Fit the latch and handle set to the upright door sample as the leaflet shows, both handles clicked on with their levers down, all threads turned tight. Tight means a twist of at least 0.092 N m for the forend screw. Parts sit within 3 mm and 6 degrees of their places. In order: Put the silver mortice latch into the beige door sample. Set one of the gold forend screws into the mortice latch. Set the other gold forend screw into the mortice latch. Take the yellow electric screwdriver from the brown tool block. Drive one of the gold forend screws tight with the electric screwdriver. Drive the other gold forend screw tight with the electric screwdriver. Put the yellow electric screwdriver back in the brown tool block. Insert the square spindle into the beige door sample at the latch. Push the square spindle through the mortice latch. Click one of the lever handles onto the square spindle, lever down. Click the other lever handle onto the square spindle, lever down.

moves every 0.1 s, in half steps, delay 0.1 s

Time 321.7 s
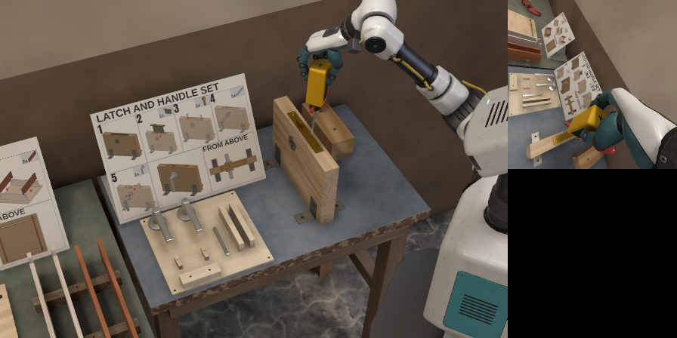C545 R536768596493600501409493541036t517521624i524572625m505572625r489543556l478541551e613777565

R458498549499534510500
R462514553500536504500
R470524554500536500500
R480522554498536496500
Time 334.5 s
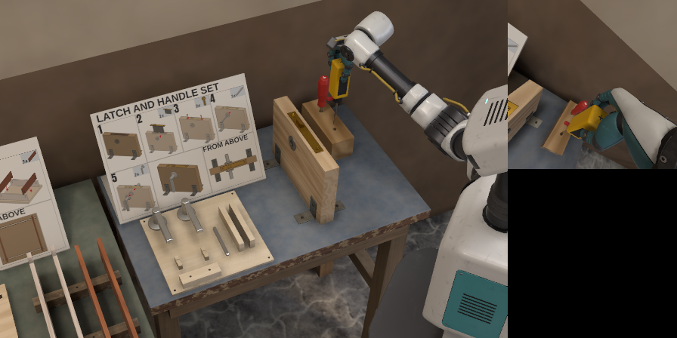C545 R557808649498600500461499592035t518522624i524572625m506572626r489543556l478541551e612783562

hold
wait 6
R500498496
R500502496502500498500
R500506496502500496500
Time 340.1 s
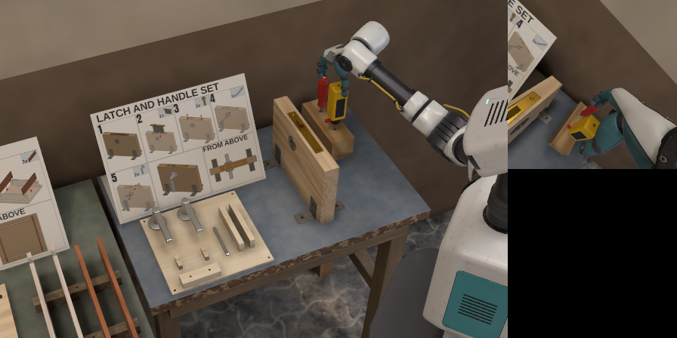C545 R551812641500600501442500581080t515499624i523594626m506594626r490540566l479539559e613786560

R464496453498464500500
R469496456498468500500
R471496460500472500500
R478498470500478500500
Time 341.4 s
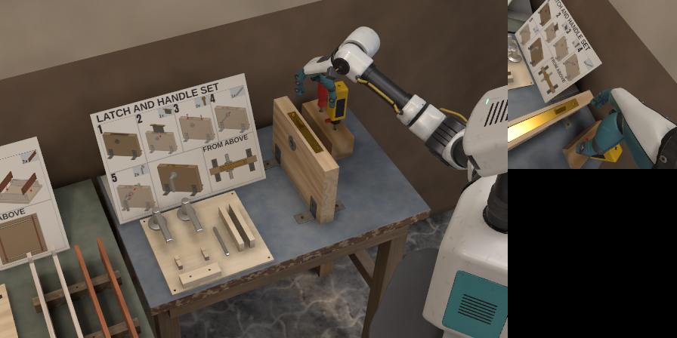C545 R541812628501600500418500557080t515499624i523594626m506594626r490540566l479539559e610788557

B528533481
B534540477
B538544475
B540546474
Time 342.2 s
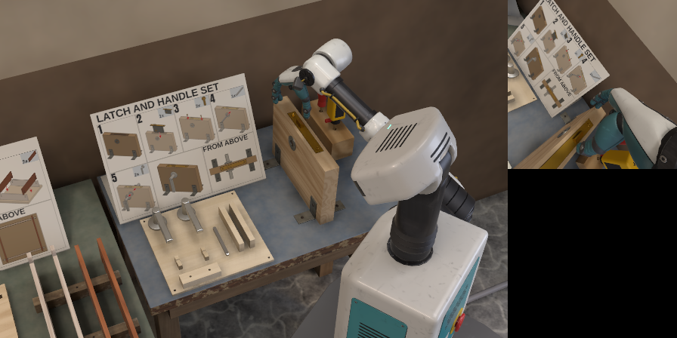C545 R523812618501600500426501567080t515499624i523594626m506594626r490540566l479539559e583788538

B517520488
B508509494
hold
hold
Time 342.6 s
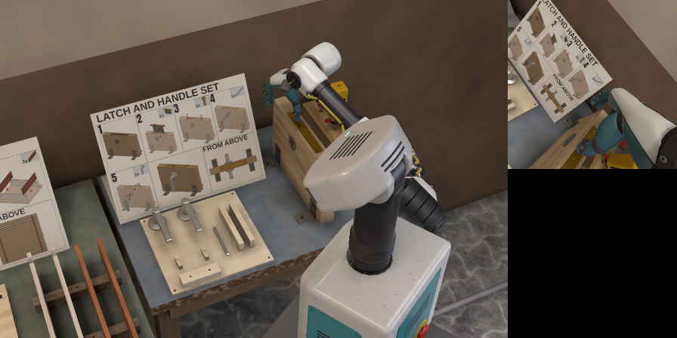C545 R519812617501600500428501570080t515499624i523594626m506594626r490540566l479539559e579787536

hold
hold
hold
hold
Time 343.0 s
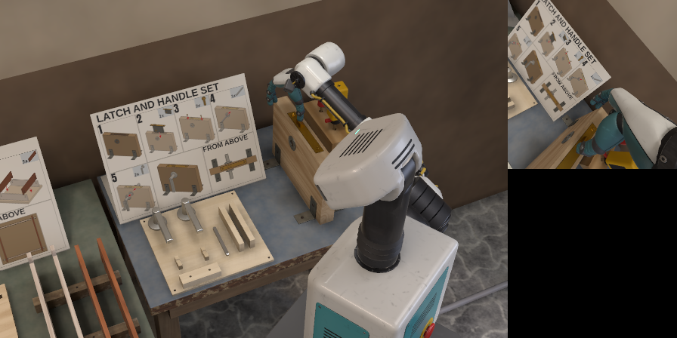C545 R520812617501600500428501570080t515499624i523594626m506594626r490540566l479539559e578788536

hold
hold
hold
hold
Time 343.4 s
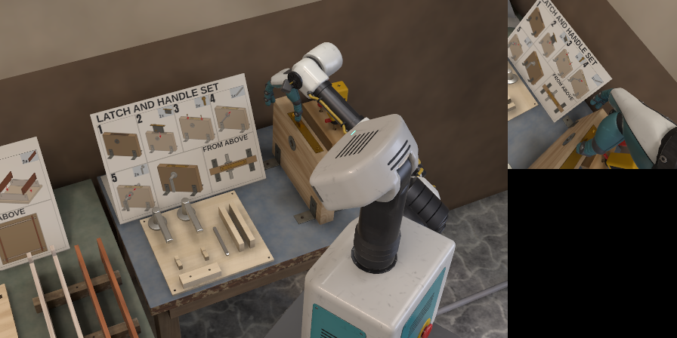C545 R520812617501600500428501570080t515499624i523594626m506594626r490540566l479539559e578788536

hold
hold
hold
hold
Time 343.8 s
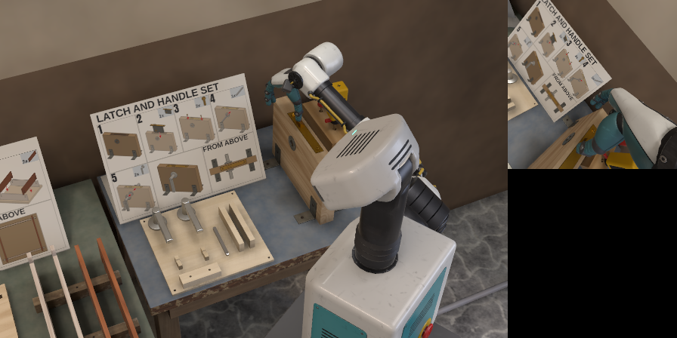C545 R520812617501600500428501570080t515499624i523594626m506594626r490540566l479539559e578788536

R491506487500492500500
R482516477500482500500
R471526466500474500500
R465534461500468500500
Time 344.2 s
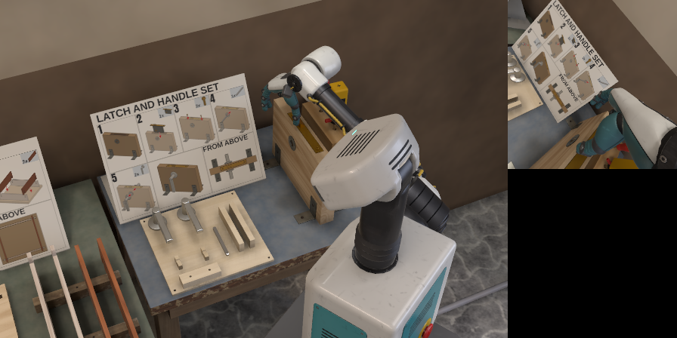C545 R516816613501600500420501561080t515499624i523594626m506594626r490540566l479539559e578790535

R460540455500464500500
R460540453500462502500
R460540453500462502500
R460540455500464500500
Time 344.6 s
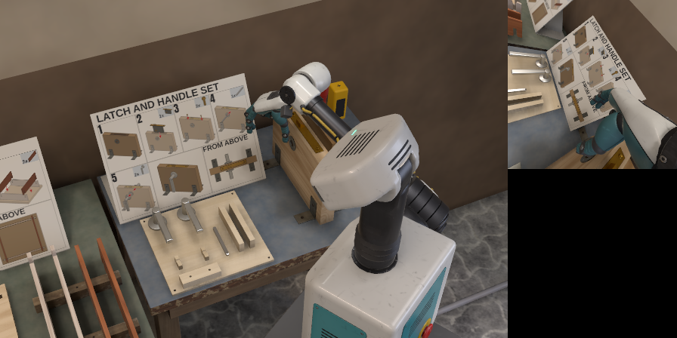C545 R507826603501600501407500536080t515499624i523594626m506594626r490540566l479539559e574794532

R458540455500464500500
R458540453498462500500
R460540453498462500500
R460540453500462500500
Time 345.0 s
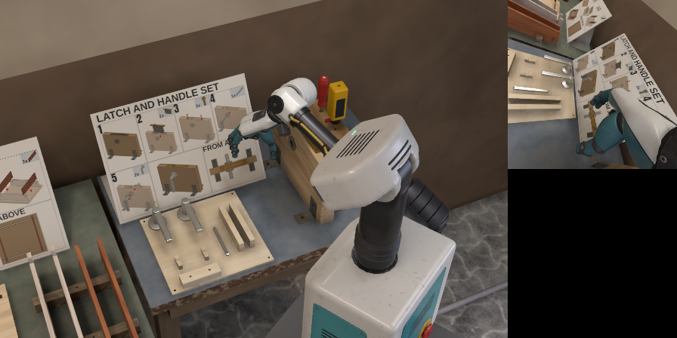C545 R498836594501600500400501508080t515499624i523594626m506594626r490540566l479539559e566798528

R460540455500462500500
R460540455500462500500
R460540455500464502500
R462540455500464500500
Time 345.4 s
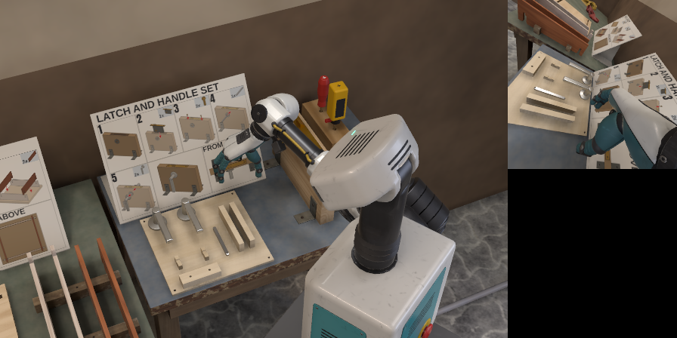C545 R489846584500600500402500480080t515499624i523594626m506594626r490540566l479539559e555800525

R465536461500468500500
R471536466500472500500
R484534477500484500500
R495528490500494500500
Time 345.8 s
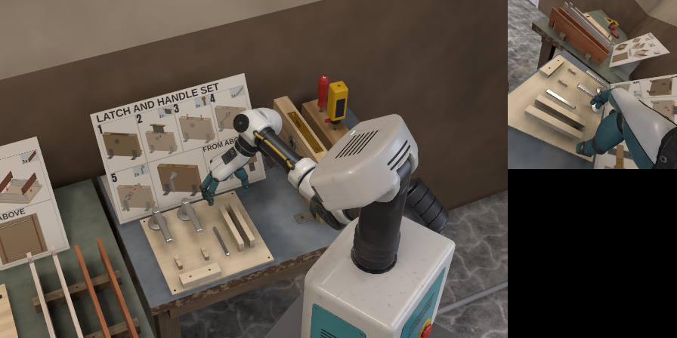C545 R483854578500600500408500461080t515499624i523594626m506594626r490540566l479539559e546799523

R500514496
hold
R502496498
hold
hold
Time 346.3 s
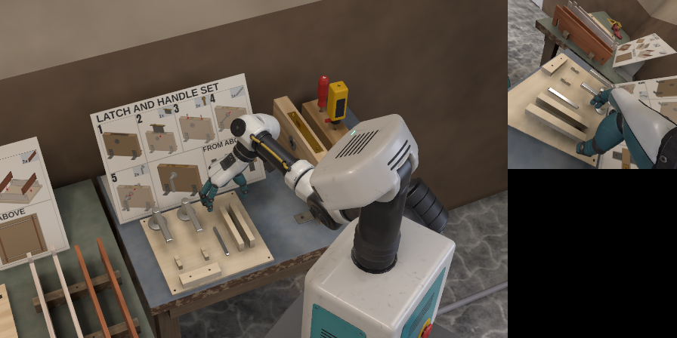C545 R483857578500600500408500460080t515499624i523594626m506594626r490540566l479539559e545798523

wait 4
R502518498
R504540498
R504548498
R502542498502500502500
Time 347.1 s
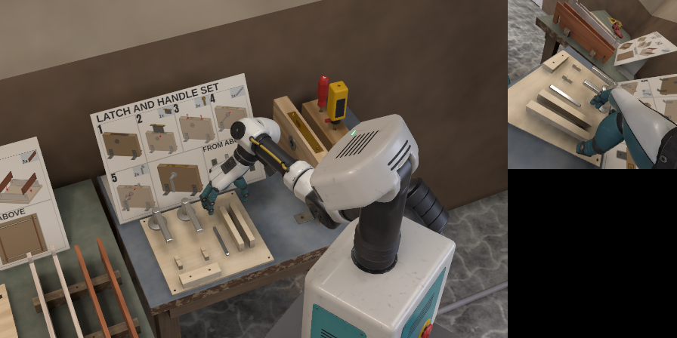C545 R484863578500600500408500460080t515499624i523594626m506594626r490540566l479539559e542797524

R502532494
R505524488
R507510481
R510500475
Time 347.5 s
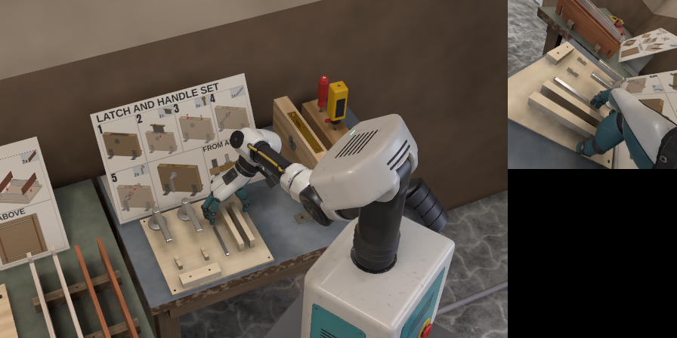C545 R484870577500600500408500460080t515499624i523594626m506594626r490540566l479539559e542798522

R512496473
R514496471
R512496473
R510498475
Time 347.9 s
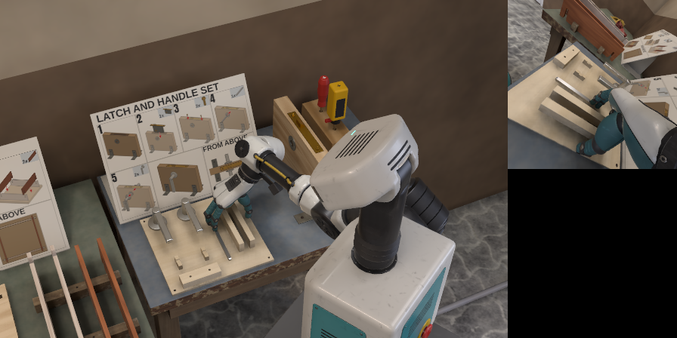C545 R487870571500600501408500460080t515499624i523595626m506594626r490540566l479539559e550805518

R505496484
hold
R500496498
hold
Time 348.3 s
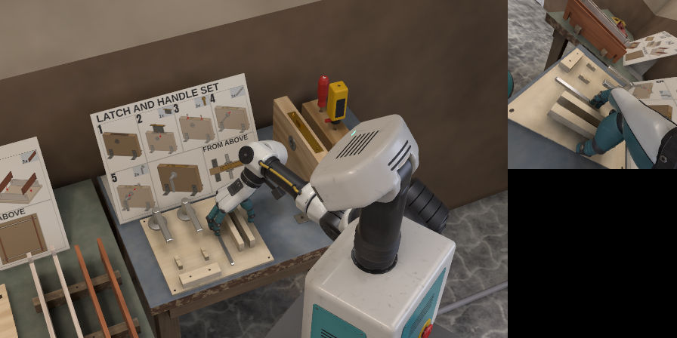C545 R488870569500600500408500460080t515499624i523595626m506594626r490540566l479539559e552807517

hold
hold
hold
R505496490
R511496483
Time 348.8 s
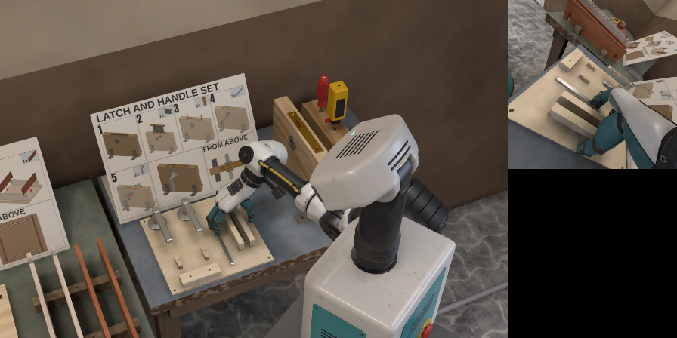C545 R488870569500600500408500460080t515499624i523595626m506594626r490540566l479539559e553807516

R514498479
R515496481
R515496483
R515496487500500498500
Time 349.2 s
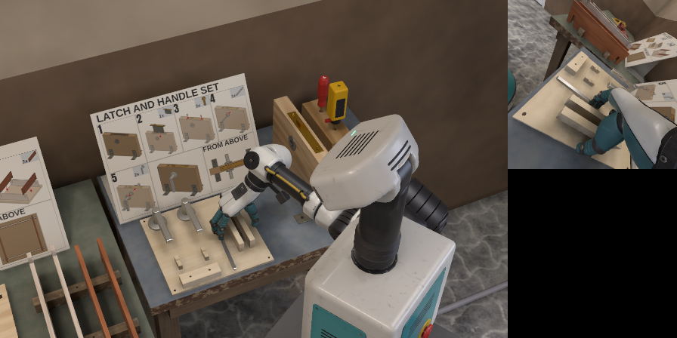C545 R491870565500600500408500460080t515499624i523595626m506594626r490540566l479539559e558810514

R517498489
R517498489
hold
hold
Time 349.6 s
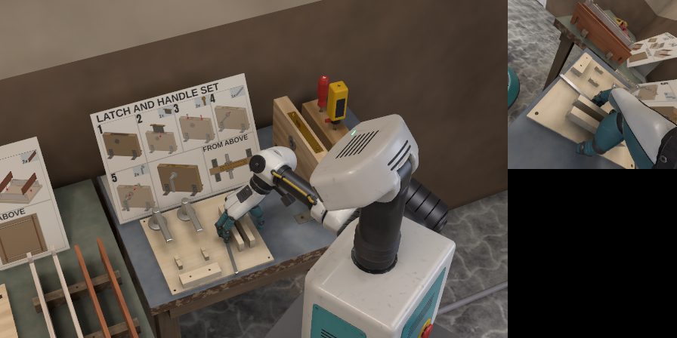C545 R494871563500600500408501460080t515499624i523595626m506594626r490540566l479539559e562812513

hold
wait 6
R500498498
hold
hold
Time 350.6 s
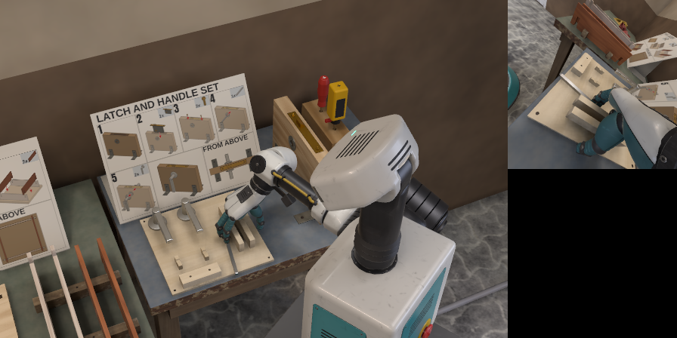C545 R494871563500600500408500460080t515499624i523595626m506594626r490540566l479539559e561812513

R500496498
hold
R500492498
R500478500
R500462504500500502500
R500446502
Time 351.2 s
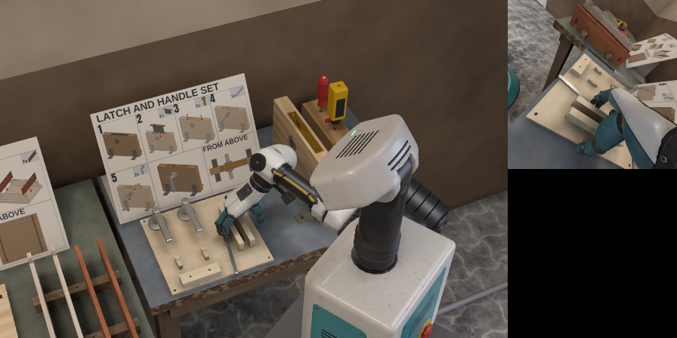C545 R493867564500600500408500460080t515499624i523595626m506594626r490540566l479539559e563811514

R502438498
R500446498
R500462498
R500478498
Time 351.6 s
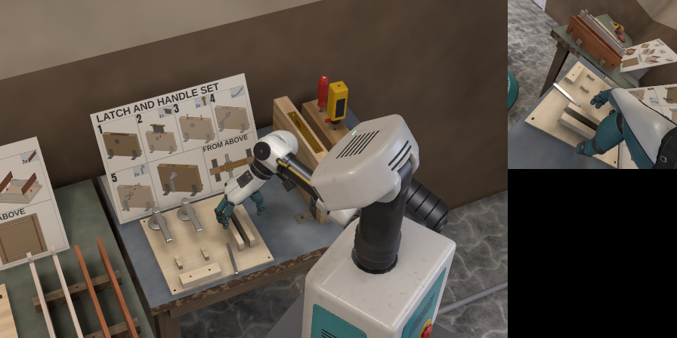C545 R494856564499600500408500460080t515499624i523595626m506594626r490540566l479539559e565810516

hold
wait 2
Rm500499500
Rt500497500i498503500m499487497
Rt500493499i495507499m498464483
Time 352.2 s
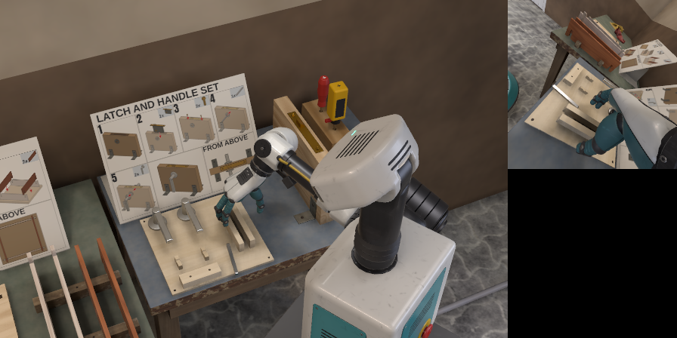C545 R494856564500600500408500460080t515499624i523595626m506593626r490540566l479539559e566810516

Rt500491499i493509498m499457463
Rt500492499i494507498m501467459
Ri497504499m501486472
hold
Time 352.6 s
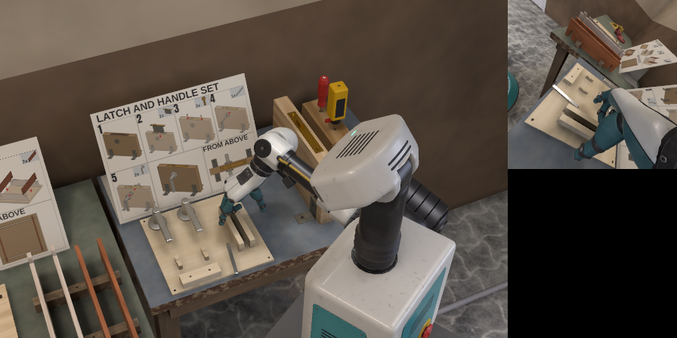C545 R494856564500600500408500460071t515489623i516605624m505545585r490540566l479539559e566810516

Rm501499494
Rm500500495
hold
R500496496t500504501i500496501
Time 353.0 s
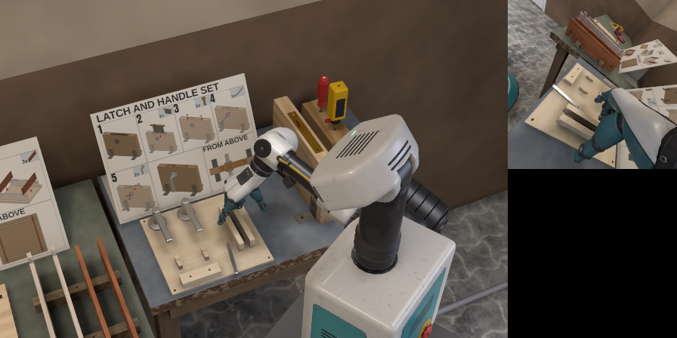C545 R494856564500600500408500460072t515488623i515606624m506544575r490540566l479539559e566810516

R497496484500502500500t500515501i500483499
R491496465500506500500t500515500i500483498
R483498441500512500500t500512496i500486491
R476498424500514500500t500509491i501487484
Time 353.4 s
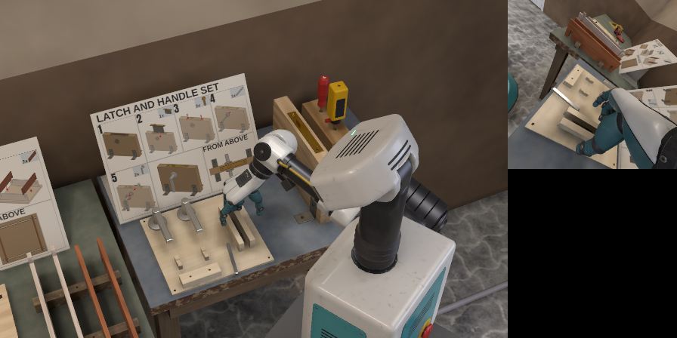C545 R492856559500600500407500463048t515503624i515588623m506544574r490540566l479539559e567813511

R476502424500514498500t501511484i501489487
R481506431500512498500t501510486i501491492
R489514457500508500500t501511491i501491498
R494522480t500510497i501489500
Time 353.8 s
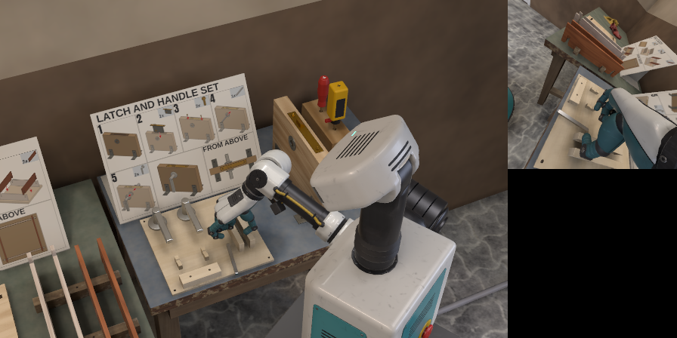C545 R488857544500600500404500473027t517516608i517573608m506544574r490540566l479539559e566819499

R498518494t501512499i500495500
Ri501495500
R500498498500500500500
Rt500496499i501494498m500500499
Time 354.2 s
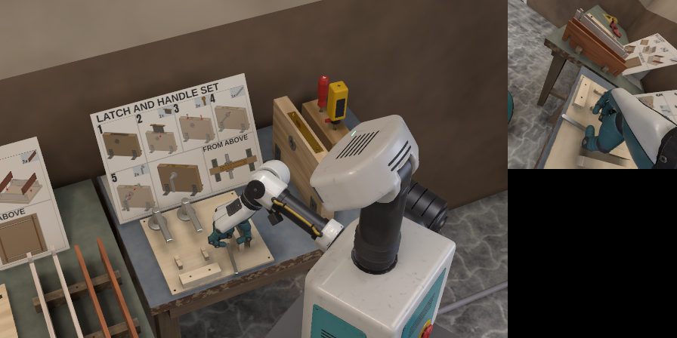C545 R487860543500600500404500474010t517529606i518565608m506544574r490540566l479539559e566820498

Rt499494500i499499500m501500500
Rt500501500i499501500
Rt500503501m500500501
Rt501504500
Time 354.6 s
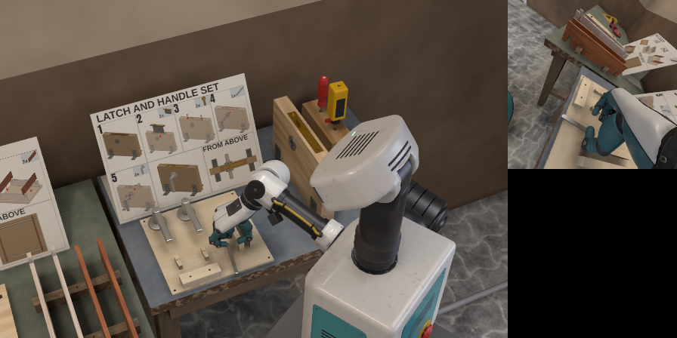C545 R487860543500600500404500474012t517527606i518563607m507543574r490540566l479539559e566820498

Rt500504498i501495498m500500499
Rt500499500i500500501m500501500
Rt500500501i500501501m500500501
Rt500500501m500500501
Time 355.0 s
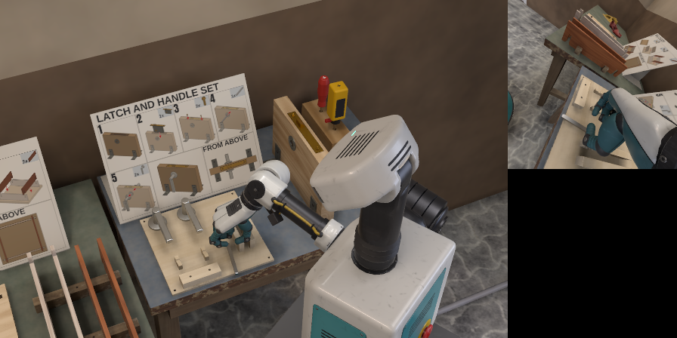C545 R487860543500600500404500474008t517530606i518562607m506544574r490540566l479539559e566820498

hold
R500510500
R500530500
R500538500
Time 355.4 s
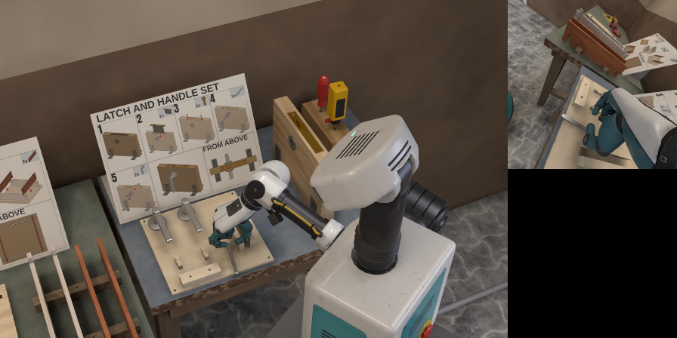C545 R487862544500600500404500474008t517530606i518564608m506544575r490540566l479539559e566820497

R500538498
R500532498
R500528498
R500524498
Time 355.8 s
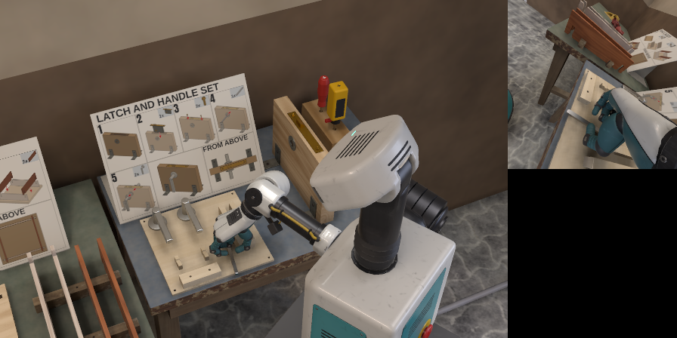C545 R487871544500600499404500474008t517530606i518564608m506544575r490540566l479539559e565821496

R500520498
R500512498
R500504498
hold
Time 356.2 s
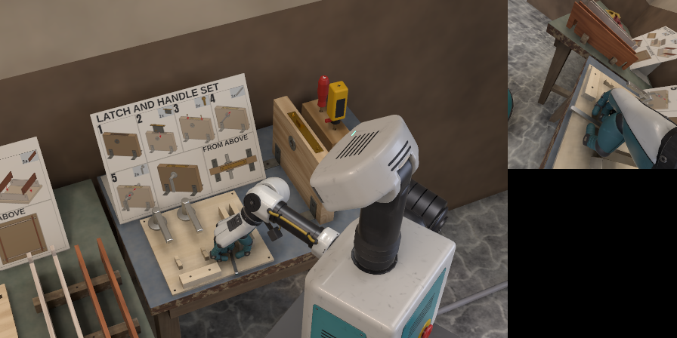C545 R487875544500600500404500474008t517530606i518564608m506544575r490540566l479539559e564821496

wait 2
R500498498
R500500498
R500500498
hold
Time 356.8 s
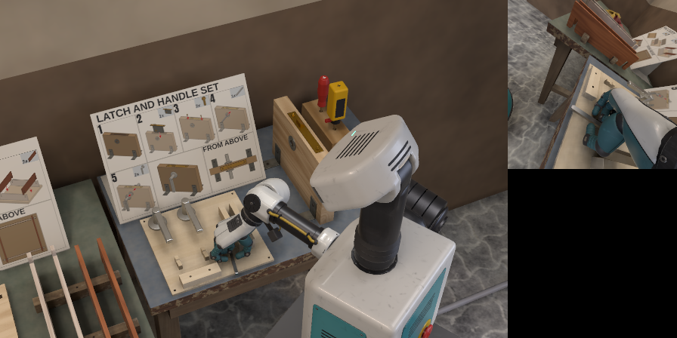C545 R487875544500600500404500474008t517530606i518564608m506544575r490540566l479539559e564821496

R500498498
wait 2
Rt500505500i500495500
hold
Ri500495500
Ri501495500
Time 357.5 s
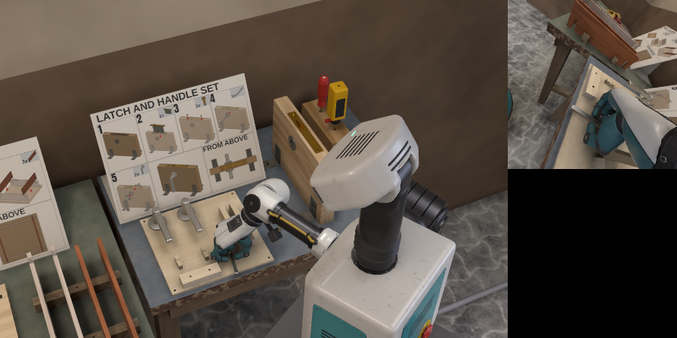C545 R487876544500600500404500474002t517534606i518560608m506543575r490540566l479539559e564821496

Rt500501500i501495500
Rt500502500i501495500
Rt500499499i500499499
Rt500501498i500498498m500500498r500500499l500500499
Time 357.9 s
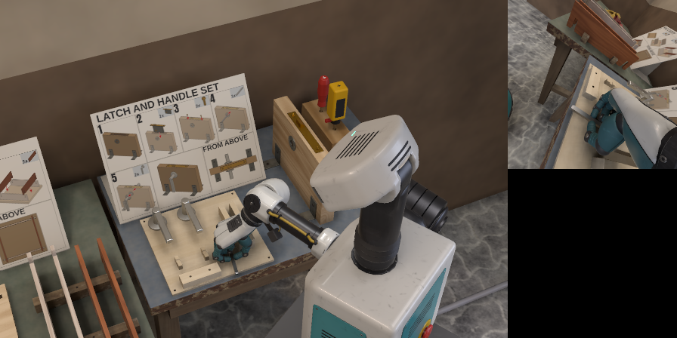C545 R487875544500600500404500474000t517535607i519555609m506543575r490540566l479539559e564821496

R500500498t501504497i501496497m500500497r500500497l500500497
Rm500500497
R500500498t501505498i501495498m500500497r500500497l501500497
Rm500500497r500500497l501501498
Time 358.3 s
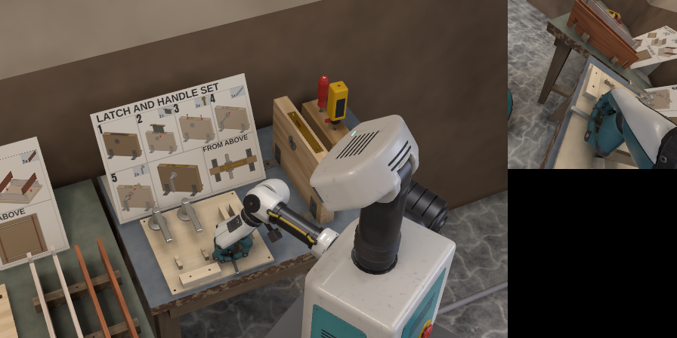C545 R487876544500600500404500474000t518535605i519555607m506544571r490540563l479539557e564821496

Rm500500497l501501498
Rm500500497r500500497l500500498
hold
Rm500500497r500501497l500500498
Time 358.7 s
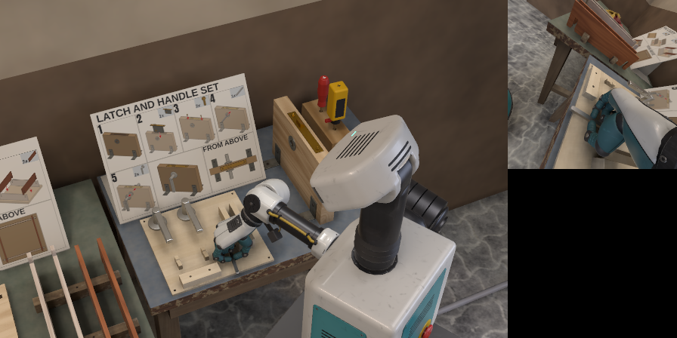C545 R487876544500600500404500474000t518535605i519555607m507544567r490540559l479540554e564821496

hold
Rm500500497l500501498
hold
Rm500501498r500501499l500501499
hold
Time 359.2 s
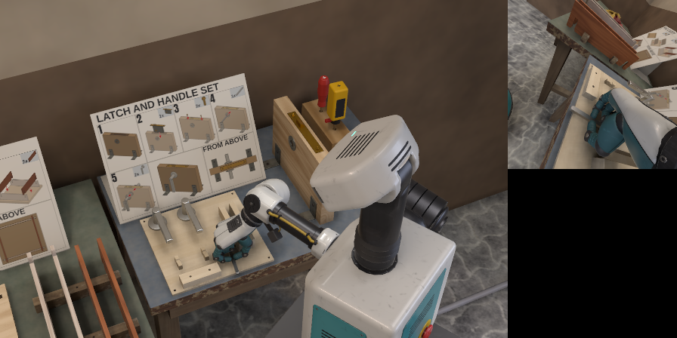C545 R487876544500600500404500474000t518535605i519555607m507544563r490541557l478541551e564821496

R502494498
R502476498r499501499
R500458498
R498446498
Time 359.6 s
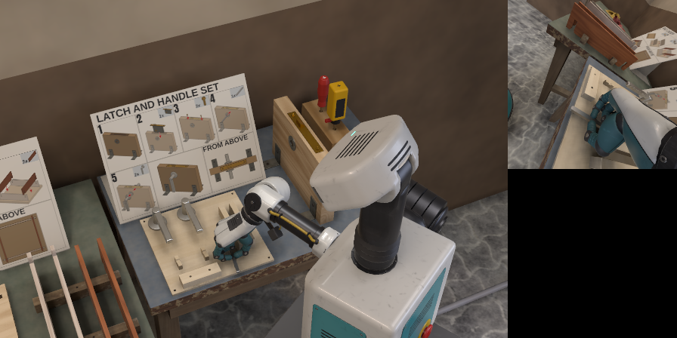C545 R487872544500600500404500474000t518535606i519554608m507545563r490542556l478541551e565821496

R502444500
R507440512502502500500
R516438525502504498500
R530434548502506498500
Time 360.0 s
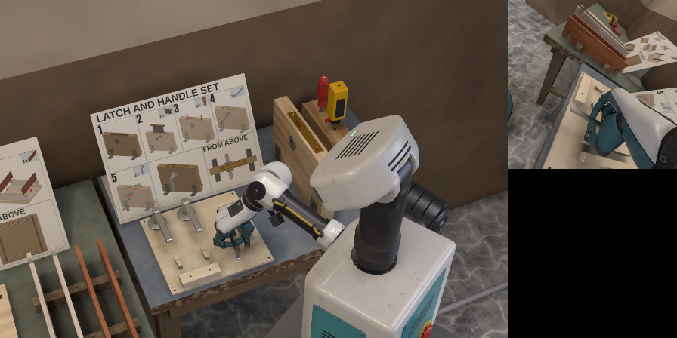C545 R489859547501600501403501475000t518535606i519554608m507545563r490542556l478541551e568819500

R539434563502508498500
R544434571502510496500
R544434571502510496500
R543432569502510496500
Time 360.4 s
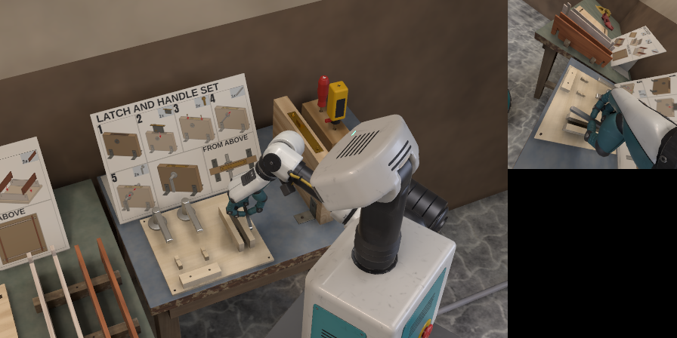C545 R498845562503600502402503482000t518535606i519554608m507545563r490542556l478541551e577810514

R543434569502512496500
R545434569502514498500
R551434568502518498500
R555438566500524498500
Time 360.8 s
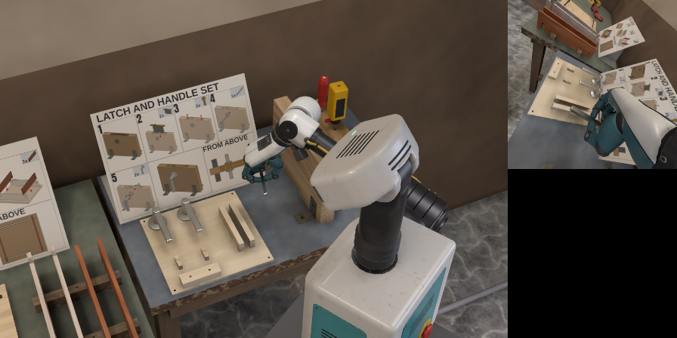C545 R509832577506600503400506493000t518535606i519554608m507545563r490542556l478541551e586798526

R557438566498530500500
R561438562496532502500
R563438561496534502500
R561440562496534500500
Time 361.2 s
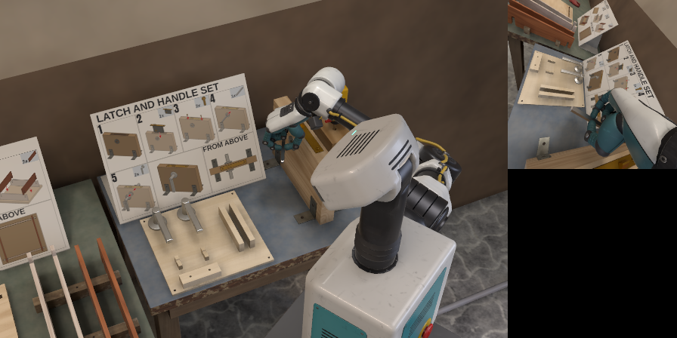C545 R522819592505600499401505516000t518535606i519554608m507545563r490542556l478541551e599782534

R563438563496534500500
R561438564496534502500
R561440562496534502500
R563440561496534500500
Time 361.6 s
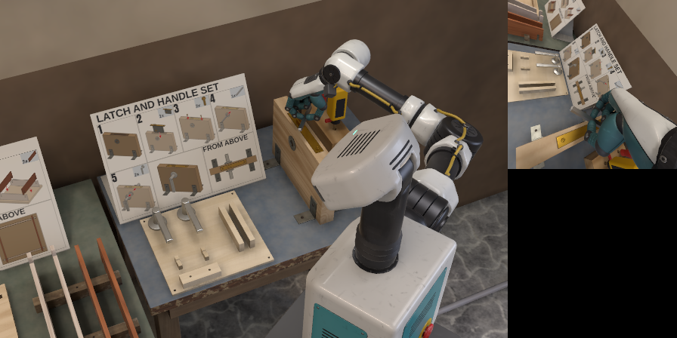C545 R535807606503600494409505541000t518535606i519554608m507545563r490542556l478541551e605766537

R561444562496536500500
R554466556498536500500
R548494548500536500500
R535538533502534500500
